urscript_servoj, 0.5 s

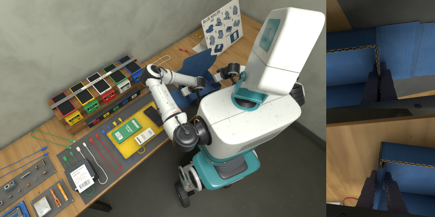R joints 39 49 -57 121 -142 84 -125, 468 -204 32, 43 3 -90, -9 100 -1, 18. L joints 95 6 -122 104 -120 68 -62, 461 16 19, 44 6 -90, -14 99 -1, 3. Torso joints 389. Base. Camera -178 415 1049, 49 -19 -85, -38 -93 -1
servoj([0.6865, 0.8545, -0.9971, 2.1182, -2.4842, 1.4590, -2.1764]) # right
rq_move(219) # right
servoj([1.6577, 0.1044, -2.1275, 1.8083, -2.0916, 1.1845, -1.0847]) # left
rq_move(250) # left
set_torso([0.389])
set_base([0.000, 0.000, 0.0000])

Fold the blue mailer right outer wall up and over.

servoj([0.6855, 0.8558, -1.0045, 2.1120, -2.4870, 1.4604, -2.1832]) # right
rq_move(243) # right
servoj([1.6479, 0.0909, -2.1332, 1.7948, -2.0896, 1.1898, -1.0789]) # left
rq_move(255) # left
